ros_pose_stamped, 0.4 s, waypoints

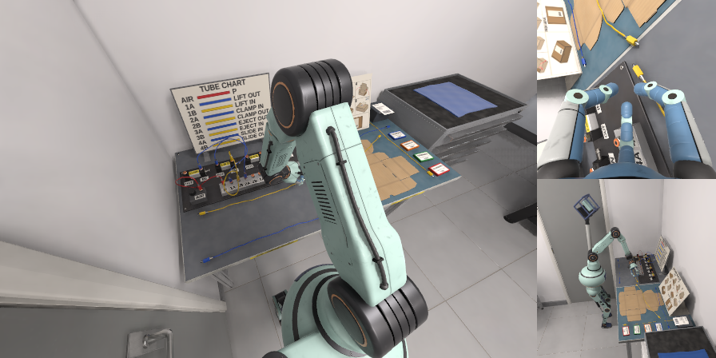R 480 -129 62, 29 -68 -67, -27 61 -74, 27, tips 0 -22 147, 18 10 147, -18 11 147. Base. Head -20 53. Camera 38 185 709, 56 -21 -80, -34 -94 0
pose: {position: {x: 0.4799, y: -0.1293, z: 0.0621}, orientation: {x: -0.185, y: 0.895, z: -0.399, w: 0.081}}
gripper: {position: 0.0271}
thumb: {thumb_x: 0.0000, thumb_y: -0.0218, thumb_z: 0.1468}
index: {index_x: 0.0184, index_y: 0.0104, index_z: 0.1467}
middle: {middle_x: -0.0185, middle_y: 0.0112, middle_z: 0.1470}
base: {forward: 0.0000, left: 0.0000, turn_left: 0.000}
head: {pan: -0.350, tilt: 0.926}

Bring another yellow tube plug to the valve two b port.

pose: {position: {x: 0.4709, y: -0.1722, z: 0.0280}, orientation: {x: -0.117, y: 0.907, z: -0.402, w: 0.053}}
middle: {middle_x: -0.0191, middle_y: 0.0113, middle_z: 0.1471}
